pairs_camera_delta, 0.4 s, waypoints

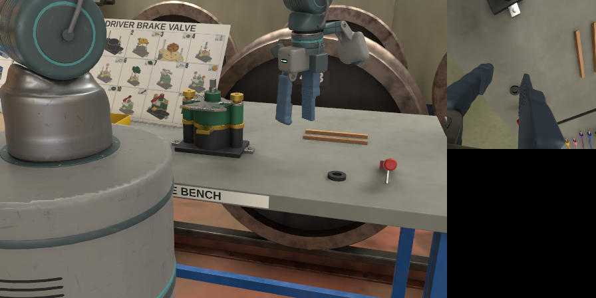R 177 -74 1063, 5 93 37, 84 -24 49, 52. Camera 1251, 1 -94 -33

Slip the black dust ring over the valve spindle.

position x=+75 y=+67 z=-37 rotation rx=+0.7 ry=+3.5 rz=-1.3
